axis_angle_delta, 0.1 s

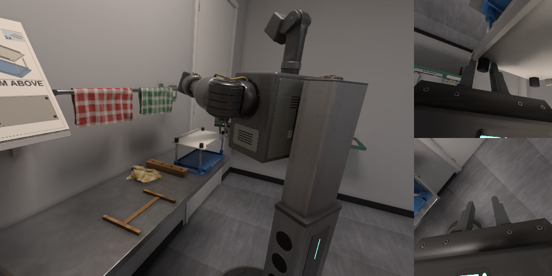R 505 -454 234, 41 0 -91, -1 -100 0, 34. L 594 -156 167, 47 -40 -79, 65 76 0, 28. Base. Camera -429 638 487, 80 -53 -28, -53 -85 7

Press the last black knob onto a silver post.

right position: 0.0 0.0 0.0
left position: 0.0 0.0 0.1; rotation: 0.99 -0.08 -0.13 0.1; gripper: 3.2
